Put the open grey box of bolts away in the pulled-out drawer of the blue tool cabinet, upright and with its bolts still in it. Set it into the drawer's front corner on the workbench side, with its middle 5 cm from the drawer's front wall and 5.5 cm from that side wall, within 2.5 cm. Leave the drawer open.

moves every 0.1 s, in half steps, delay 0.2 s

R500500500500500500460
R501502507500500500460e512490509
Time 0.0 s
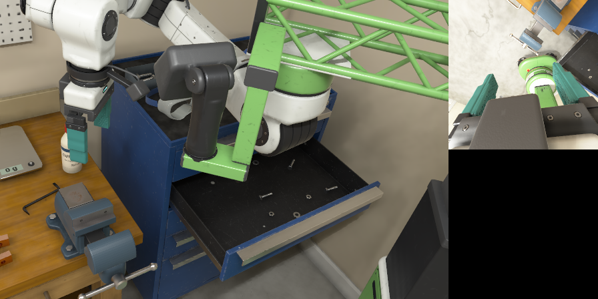C539 R456644416500600500518500598094e475607494

R500504520500500500460e529478521
R501508543e553472538
R501516566500502500500e571478551
R501522588501506502460e581502561
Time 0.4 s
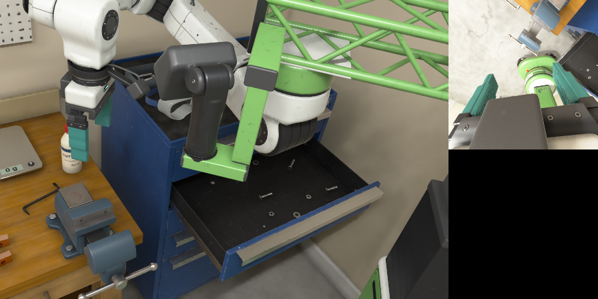C539 R456645420500600500518500598085e481604498

R501524601501508502460e584526564
R500526610502512503460e592528562
R500528612502516503462e605502552
R501528614504518505500e606500544
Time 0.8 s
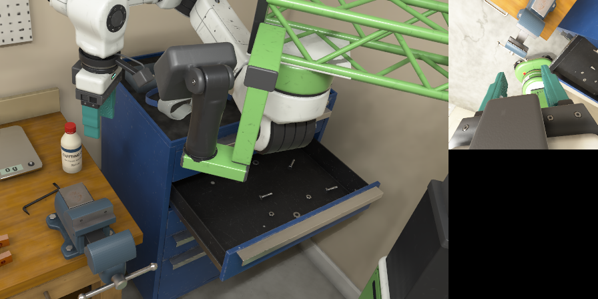C539 R457651441499600501523500597049e499606510

R499526615504520505500e597512536
R500526612504520505500e585528530
R500528612504520505500e580528524
R500528612504520505500
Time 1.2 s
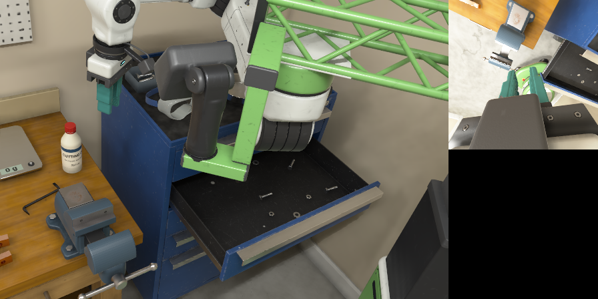C539 R457656465496600503537499593020e519609518

R499528615504520505500
R501528614504520505500
R501526614504518505500
R500526612504518505500
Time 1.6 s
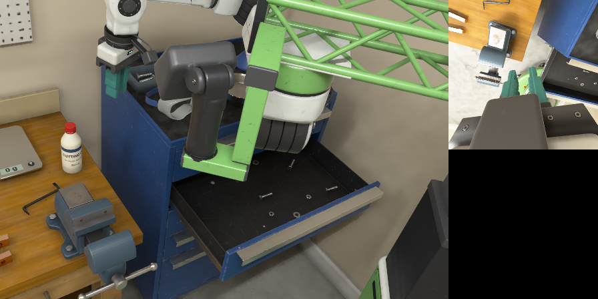C539 R457663488493600506550498587020e534615521

R500528612504520505500
R500528612504520505500
R501526614504520505500
R498526614505520506500
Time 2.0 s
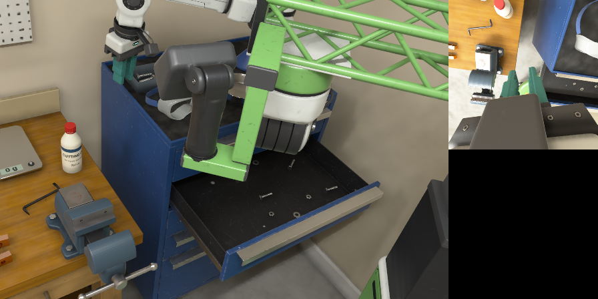C539 R457669512491599509561498579020e543619522

R500526612505520506500
R500528612504520505500
R500528612504520505500
R497528612504518505500
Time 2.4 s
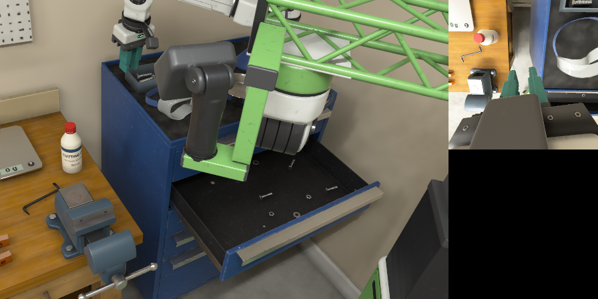C539 R457674536490599512572499569020e545623522

R497530612504516505500
R497536609504514505500
R496544605504510505500
R495552591504506502500
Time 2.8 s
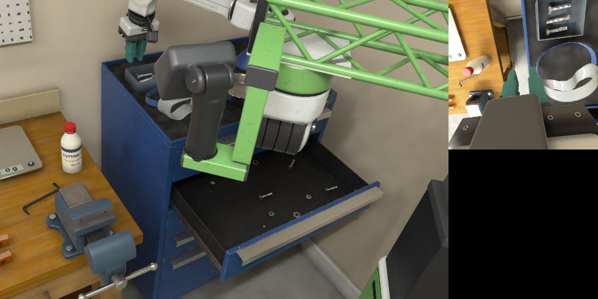C539 R457681560488598515580500560020e542627522

R492558570503504500500
R489552544
R490542523
R492524509
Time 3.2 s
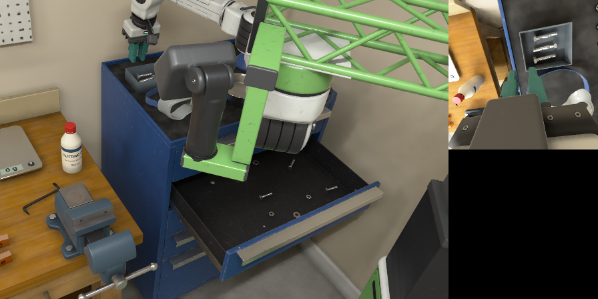C539 R457693575489598517582500557020e534633522

hold
hold
hold
R499500498
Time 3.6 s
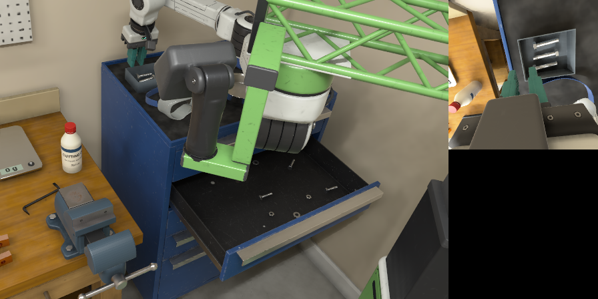C539 R456696576488598517582500557020e532635522

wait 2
R500508500
R498520501
R497540505
R492560509498502501500
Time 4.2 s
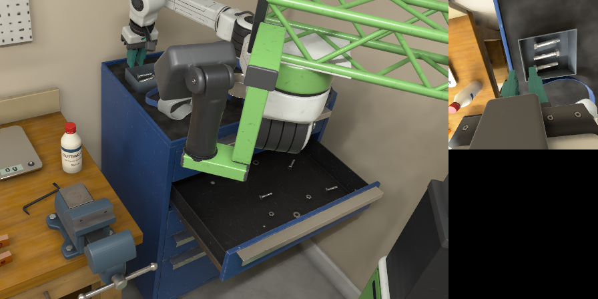C539 R456698576488598517582500557020e532636521

R493566511
R495558509
R495544507
R497534505
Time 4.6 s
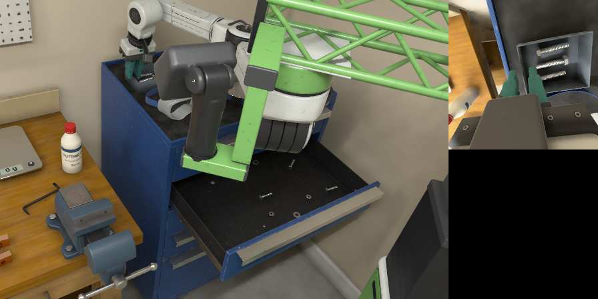C539 R454710578488598516582501557020e527643520

R498520504
hold
hold
R500500500502500499480
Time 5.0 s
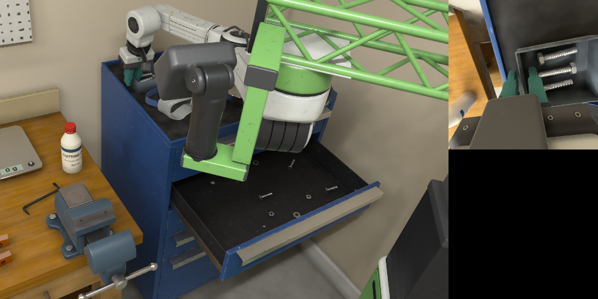C539 R454715579488598517582501557020e525645520

hold
R500498500500500500500
hold
hold
hold
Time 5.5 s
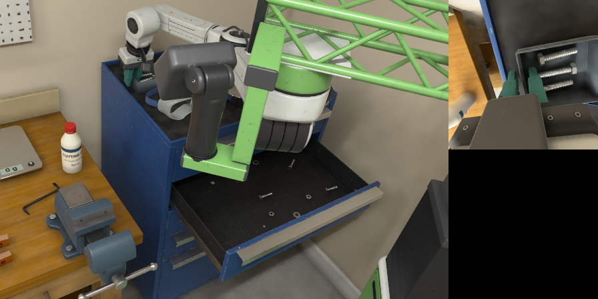C539 R454715579488598517582500557013e525645520

hold
hold
R500492500
R500482500
R500468500
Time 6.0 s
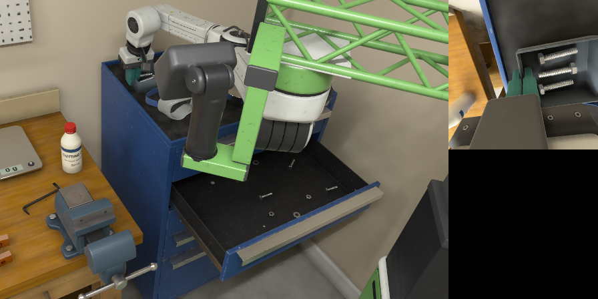C539 R454715579488598517582500557006e525645520

R502456499
R502444496e514478504
R502438493
R504442492
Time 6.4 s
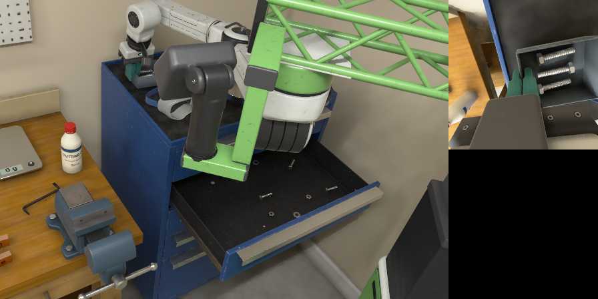C539 R454708579488598517582500557006e527641520

R507452492
R505466493
R503476495
R503486498
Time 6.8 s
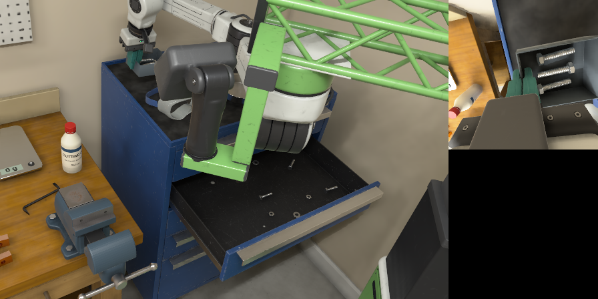C539 R455697578488598517582500557006e530636521

hold
R500498500
hold
hold
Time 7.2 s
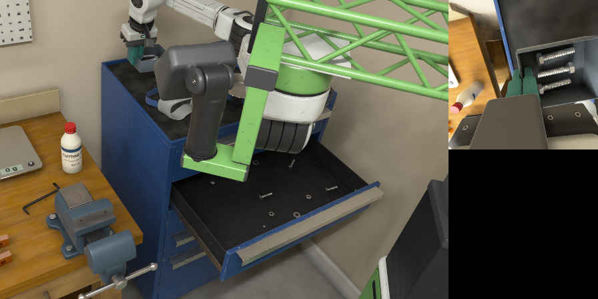C539 R455695577488598517582500557006e531635521

R508492494
R518486484
R531478471
R543474458500502500500
R559476443500508500500
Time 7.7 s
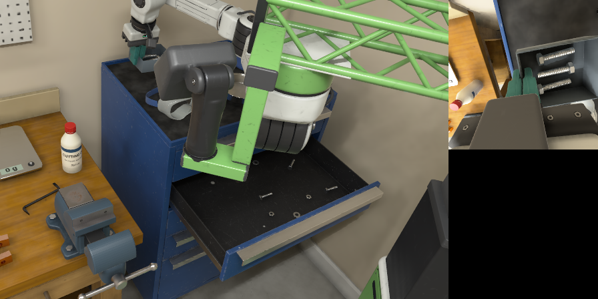C539 R458693574488598517582500557006e536634522

R572484430499514498500
R582492423499522498500
R585496420499530498500e596498483
R583498422500536500500e588504479
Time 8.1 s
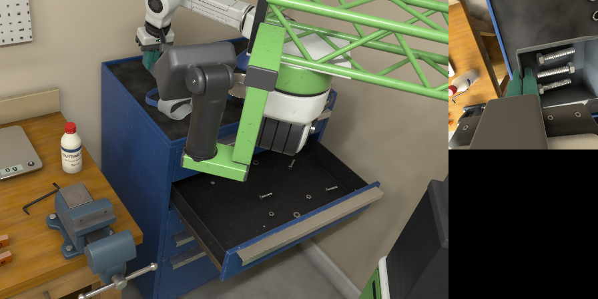C539 R472690561490598519588500548006e555632521

R579498425499538498500e575498479
R578498428499540498500
R578500428499540498500
R577498427500540500500
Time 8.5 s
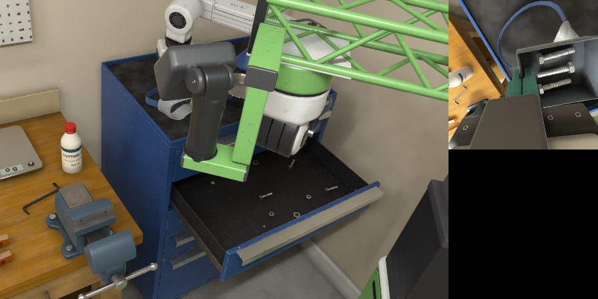C539 R489689545495598521597500523006e573631516

R577500427497540500500
R577500427497540500500e562506466
R579500425499540498500
R577504427499540498500
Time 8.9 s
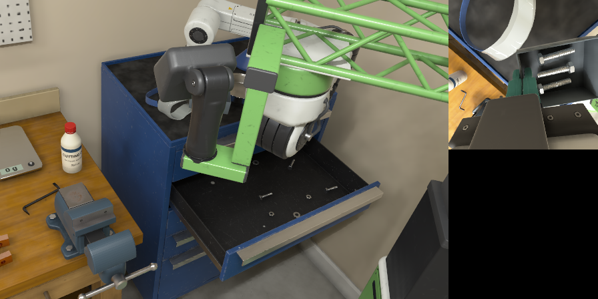C539 R505690530500598521600501495006e587631509

R577512427499540498500
R574522429499542498500
R572532430500542500500e553532451
R567548437499540498500e548540452
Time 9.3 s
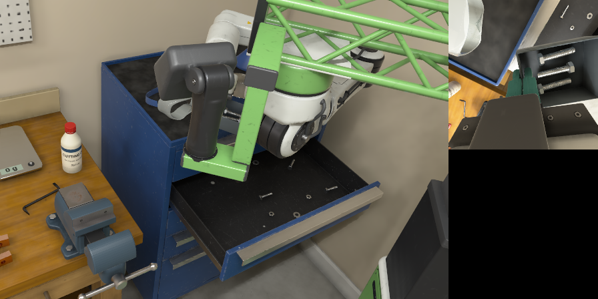C539 R520692514506598520594501467006e599633500

R559562443499540498500e540548453
R547578453499540498500e531556458
R536588462500540500500e522564460
R525596473500538500500e510572464
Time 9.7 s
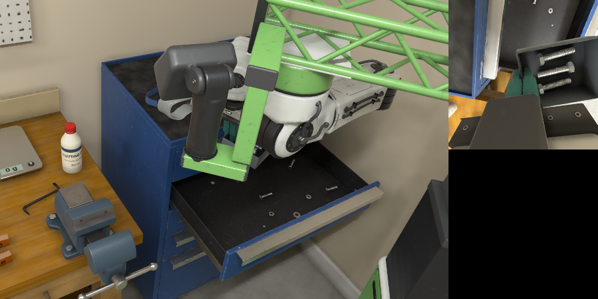C539 R533705502512598517581500441006e608643490

R516602482499536498500e502574470
R509608488499532498500e495574474
R504612492500524500500e489568476
R501614494500516500500e487562477
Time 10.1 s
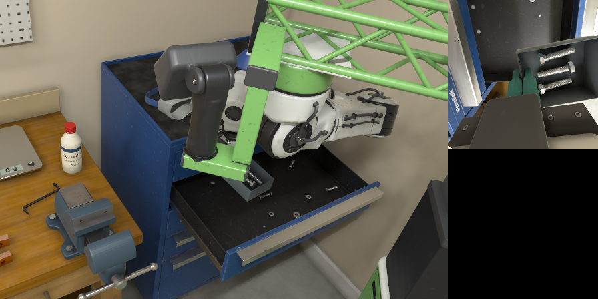C539 R536727498516598513563500422006e609658483

R502614496500508500500e485556478
R501612494e482552481
R499610493e479550483
R496604488e476548486
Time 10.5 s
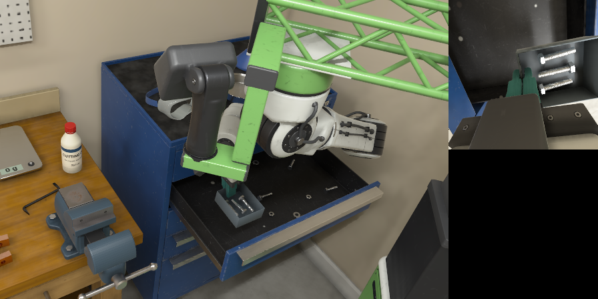C539 R537751497517598512556501417006e606671478

R494596482e476546486
R494578482e479540486
R495560484e481530489
R497542487e487520493
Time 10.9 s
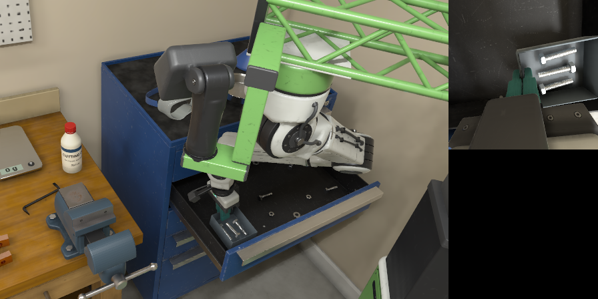C539 R536772494517598512557501418006e601681475

R497530490e491516495
R498514494
hold
hold
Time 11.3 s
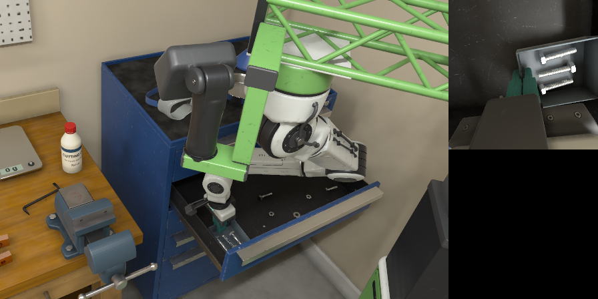C539 R535779492517598512557501418006e599684474

hold
R500500500
R500502497
R499504496
R499504496
R499506496
